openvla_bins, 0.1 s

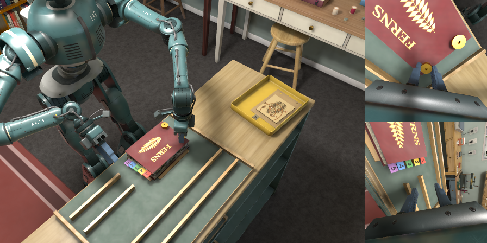R -241 129 1152, 61 78 14, 47 -21 -86, 43. L -2 56 1279, -1 64 77, 12 -76 64, 26. Base. Camera 1085, 0 -65 -76

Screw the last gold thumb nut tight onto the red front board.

128 128 128 128 128 128 100 128 128 128 129 156 160 48 128 128 128
